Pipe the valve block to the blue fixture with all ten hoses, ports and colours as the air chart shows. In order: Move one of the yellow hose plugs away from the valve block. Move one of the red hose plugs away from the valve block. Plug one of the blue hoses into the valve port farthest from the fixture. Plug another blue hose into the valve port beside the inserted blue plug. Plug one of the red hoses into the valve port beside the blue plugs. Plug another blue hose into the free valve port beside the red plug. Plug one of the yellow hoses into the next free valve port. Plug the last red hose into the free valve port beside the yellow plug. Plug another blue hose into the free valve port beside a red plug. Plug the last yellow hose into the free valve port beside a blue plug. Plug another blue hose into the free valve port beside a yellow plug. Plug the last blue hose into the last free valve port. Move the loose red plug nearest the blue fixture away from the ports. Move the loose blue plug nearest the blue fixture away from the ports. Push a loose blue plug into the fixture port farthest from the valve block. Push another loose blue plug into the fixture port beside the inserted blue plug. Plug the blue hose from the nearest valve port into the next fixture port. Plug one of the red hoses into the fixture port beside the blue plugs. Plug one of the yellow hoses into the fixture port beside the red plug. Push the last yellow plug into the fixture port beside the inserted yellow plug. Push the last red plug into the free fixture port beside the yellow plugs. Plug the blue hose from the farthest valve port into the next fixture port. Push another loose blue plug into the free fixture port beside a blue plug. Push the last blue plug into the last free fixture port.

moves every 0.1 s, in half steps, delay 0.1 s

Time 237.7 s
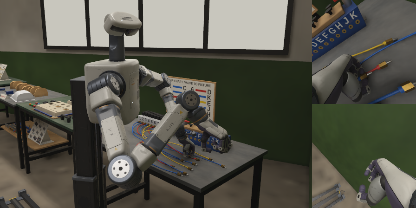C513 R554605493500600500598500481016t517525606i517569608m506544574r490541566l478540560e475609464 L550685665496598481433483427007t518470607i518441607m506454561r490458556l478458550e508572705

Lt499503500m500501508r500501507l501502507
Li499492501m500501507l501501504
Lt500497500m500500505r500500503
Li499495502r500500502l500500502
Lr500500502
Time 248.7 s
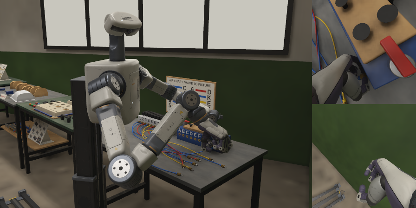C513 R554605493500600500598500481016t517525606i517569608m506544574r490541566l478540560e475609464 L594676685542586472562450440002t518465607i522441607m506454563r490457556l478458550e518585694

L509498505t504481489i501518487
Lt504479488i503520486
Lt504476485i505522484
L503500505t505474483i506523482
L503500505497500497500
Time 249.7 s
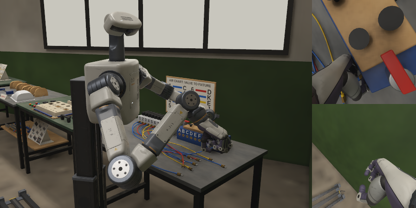C513 R554605492500600500598500481016t517525606i517569608m506544574r490541566l478540560e475609464 L597675685556571457555430454001t518464606i518440607m506454563r490457556l478458550e512584698

L515498513536492541500
L515498513507496512500
L513498514466496472500i506524480e463492527
L508498517492500491500t506477483i506525482
L510496517535502529500
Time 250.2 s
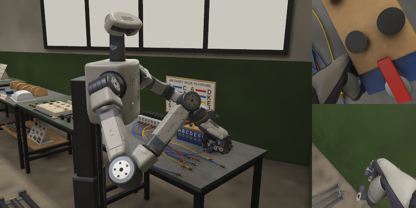C513 R554605492500600500598500481016t517525606i517569608m506544574r490541566l478540560e475609464 L598675685557570456557428461000t515462605i518439607m506454563r490457556l478458550e512585698

L512500516517504507500
L511502513474502466500
L505498518469502462500
Lt508478485i506525483
L508498517495500495500
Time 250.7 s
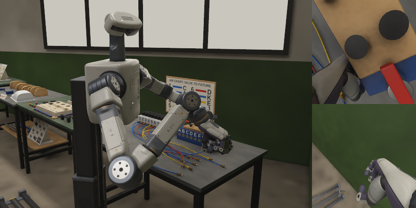C513 R554605492500600500598500481016t517525606i517569608m506544574r490541566l478540560e475609464 L598675686560564453551424461000t514461604i518439607m506454563r490457556l478458550e510585699

hold
hold
L509498511527496530500
L512496510542492551500
L511496512507494512500
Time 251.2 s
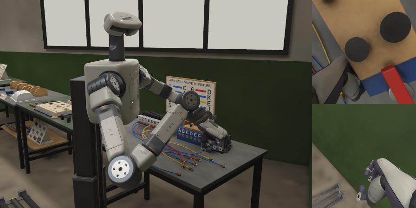C513 R553605492500600500598500481016t517525606i517569608m506544574r490541566l478540560e475609464 L598676686556570456556429458000t513462604i518440607m506454563r490457556l478458550e513585697

L507496512466498467500
L502496515493506488500
L502498515539510525500
L505500512523508508500e519490493
L505502512476506466500t508476482
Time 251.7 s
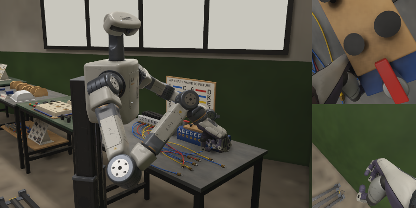C513 R553604493500600499598500481016t517525606i517569608m506544574r490541566l478540560e475609464 L598676687550578462561437452000t514462605i518440608m506454563r490457556l478458550e516586695

L504500516467504462500
L504498516485504481500
hold
L507500512498502499500
hold
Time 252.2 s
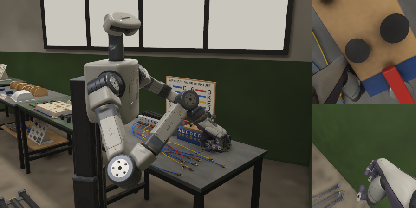C513 R553605493500600500598500481016t517525606i517569608m506544574r490541566l478540560e475609464 L598675686562562453547422460000t515462604i518440607m506454563r490457556l478458550e510584700

hold
L500500508501504498500
L495498503
L492498498501506498500
L489498495501506498500
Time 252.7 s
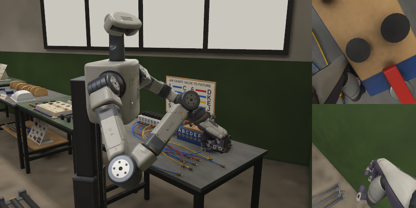C513 R554605493500600500598500481016t517525606i517569608m506544574r490541566l478540560e475609464 L598675686563562453547422459000t515462605i518440607m506454563r490457556l478458550e509584700

hold
hold
L490500497
hold
L492500498501500502500
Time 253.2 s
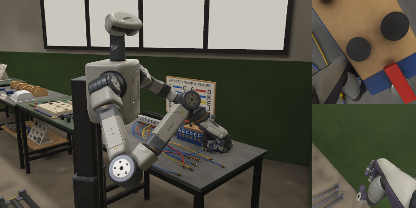C513 R554605493500600500598500481016t517525606i517569608m506544574r490541566l478540560e475609464 L598675686562561451545421458000t517463605i518440607m506454563r490457556l478458550e508583701

L497500503503500505500
L502500509506498508500
L504500509512498516500
L506500510519498520500t504476482
L502498507517500515500
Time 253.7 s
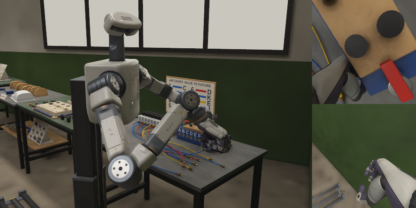C513 R554605492500600500598500481016t517525606i517569608m506544574r490541566l478540560e475609464 L598676686557569456551428454000t516462605i518440607m506454563r490457556l478458550e511584699

L497498503510504507500t504481487i504519488
L495498503t502493497i502508497
Lt501501500i500499500
L498498501502502501500t500503501i499497500
Lt500504501i499496499
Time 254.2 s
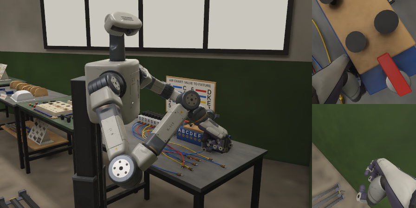C513 R554605493500600500598500481016t517525606i517569608m506544574r490541566l478540560e475609464 L598676686554574460554433449003t516465606i519439608m506454563r490457556l478458550e513584698

Lt500510500i498492499m500501505r500502503l500502503
Lt501511500m500502507r500501503l501503504
Lt501507500i499496500m500502507r500502506l500502504
Lt501502500m500501507r500501503l501502504
L499498502l501501505
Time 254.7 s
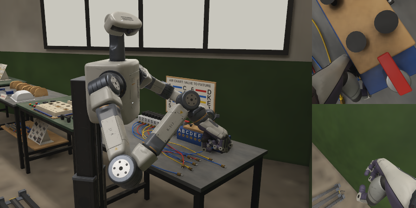C513 R554605493500600500598500481016t517525606i517569608m506544574r490541566l478540560e475609464 L597676686554575461554434448017t516476606i517431607m506457570r490459561l478460554e513584698

L497494503r500500502l501500504
L482482505500502500500
L468470503502506501500m500500501r500500502
L467464491508516500500r500500502l500500501
L472462473516528501500
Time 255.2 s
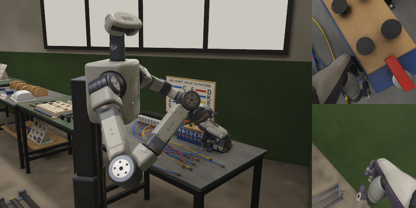C513 R554605493500600500598500481016t517525606i517569608m506544574r490541566l478540560e475609464 L593671687553575460552435445016t517475606i517431608m506457574r490459563l479461559e510580701

L477462458522540502500r500500502
L477466450524546503500r500501501
L467474441525548501500r500501501
L453482431527548501500
L435494421525546501500
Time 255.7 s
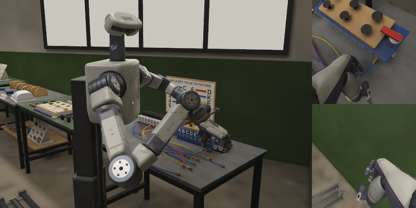C513 R554605493500600500598500481016t517525606i517569608m506544574r490541566l478540560e475609464 L584663674536584460525450417016t517475606i517431608m506457574r490460566l479461560e507574705

L425504414523544500500e501504498
L415512410523542500500e504514493
L418514408521540500500e510526486
L416514408520540502500
L415514410522540502500
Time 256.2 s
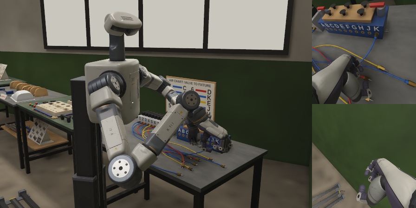C513 R554605493500600500598500481016t517525606i517569608m506544574r490541566l478540560e475609464 L563664651522592468490470405016t517475606i517431608m506457574r490460566l479461560e507577704

L415514410523540500500
L417514410521540500500
L415514410522540502500e525568443
L419512411522540502500e527570433
L428512417519536499500e522568429
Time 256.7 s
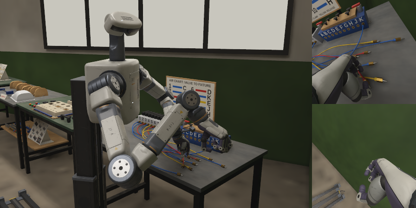C513 R554605493500600500598500481016t517525606i517569608m506544574r490541566l478540560e475609464 L540668628511598482455489412016t517475606i517431608m506457574r490460566l479461560e512593693

L433512429516532501500e515560432
L445508443515526500500
L458506457510520501500
L477504477506510502500
L492502491
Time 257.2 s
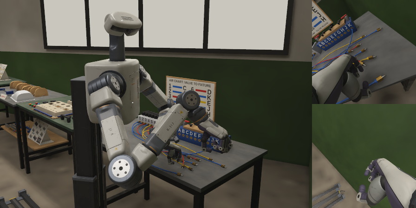C513 R554605493500600500598500481016t517525606i517569608m506544574r490541566l478540560e475609464 L525670612508599493434500425016t517475606i517431608m506457574r490460566l479461560e516607677

hold
hold
hold
L514526487500496500500
L524552476500492500500
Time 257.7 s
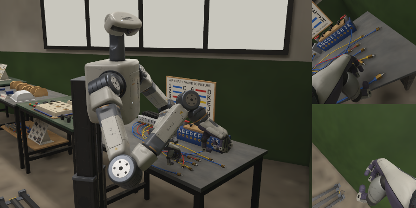C513 R554605493500600500598500481016t517525606i517569608m506544574r490541566l478540560e475609464 L525671612508599493434500425016t517475606i517431608m506457574r490460566l479461560e516608675

L524560476500492500500e504522466
L517552484500494500500
L509542492
L501534498t501496500i501505500
L499520502
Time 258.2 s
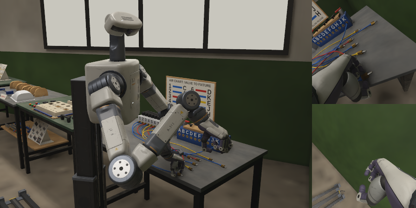C513 R554605493500600500598500481016t517525606i517569608m506544574r490541566l478540560e475609464 L530685607508599494438500421016t517475606i517431608m506457574r490460566l479461560e516613668

Li501505500
Lt500497501i500504501
Li500504501
Lt500497501i500504501
Lt500497501i500504501
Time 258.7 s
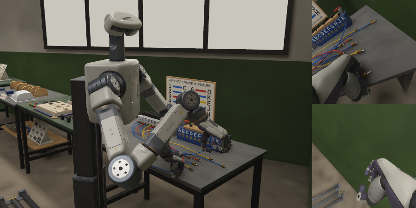C513 R554605493500600500598500481016t517525606i517569608m506544574r490541566l478540560e475609464 L530685607508599493438500421009t517471606i518438607m506457574r490460566l479461560e516614668

Lt500496500i500504500
Lt500499500i500501500
Lt501491496i502509495m500500498r500500499l500500499
Lt503481489i504518488m500500497r500500497l500500497
Lt504474484i506523483m500500497l501500497
Li505521485m500500497r500500497
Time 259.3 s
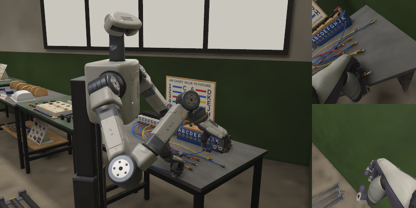C513 R554605493500600500598500481016t517525606i517569608m506544574r490541566l478540560e475609464 L530686607508599493438500421003t518467605i519443606m507457573r490460565l479461559e516614668

Lt503475486i505522486m500500497r500500497l501499497
Lm500500497
Lt503476485m500500497r500500497
Lm500500497r500500497l500500498
L499502502
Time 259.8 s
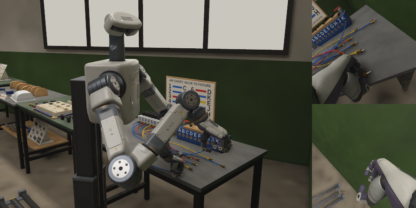C513 R554605493500600500598500481016t517525606i517569608m506544574r490541566l478540560e475609464 L530686607508599493438500421001t518465605i519443606m507457568r491460560l479460555e516614668

L499488502i505523484m500500497r499499498l500500498
L499470502500498500500
L502452501494486498500e506490510
L503442503490474499500t504476482m500499498r500499499l500499499e502488513
L513442520485464500500e496484530
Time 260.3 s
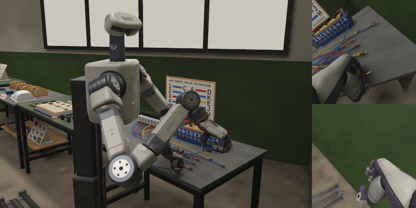C513 R554605493500600500598500481016t517525606i517569608m506544574r490541566l478540560e475609464 L530680607509599492442499419001t517465606i519443606m507457564r490459558l479460552e516613669

L525450543483456501500e488476549
L546472573481450501500m500499500r500499499l500499499e480460571
L562492597480448498500e474444584
L566504610480450498500e472436584
L570504611480450498500e472434575
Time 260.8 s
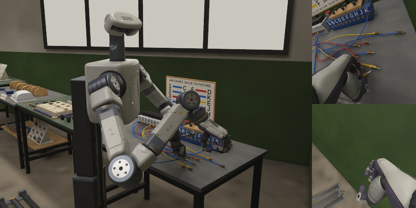C513 R554605493500600500598500481016t517525606i517569608m506544574r490541566l478540560e475609464 L539670621514597481478484404001t518465606i519443606m507455563r490458556l478458551e512604684

L569502609479450500500e474436563
L569502609479448500500e476440554
L567502608479450500500e482446543
L569502609480450498500
L569502609480450498500
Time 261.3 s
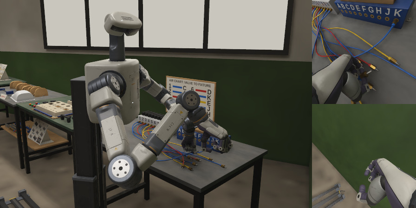C513 R554605493500600500598500481016t517525606i517569608m506544574r490541566l478540560e475609464 L558671650526592472524466409001t518465606i519443606m507455563r490458556l478458551e506588700

L568502606481450501500
L566502604482452499500
L563506595484456499500
L553518575490472499500
L545526554494488498500
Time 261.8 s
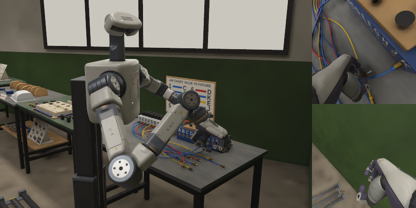C513 R554605493500600500598500481016t517525606i517569608m506544574r490541566l478540560e475609464 L576672678540587471559452436001t518465606i519443606m507455563r490458556l478458551e504583703

L539526540
L532516532
L520508518502502501500
hold
hold
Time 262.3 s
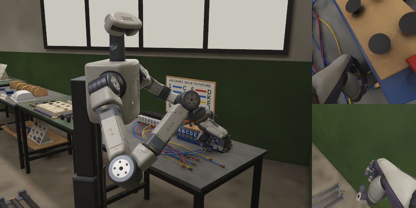C513 R554605493500600500598500481016t517525606i517569608m506544574r490541566l478540560e475609464 L586677688541586470562450440001t518465606i519443606m507455563r490458556l478458551e509587699

hold
L505500504
L510500507501498498500
L512500508
L509500507
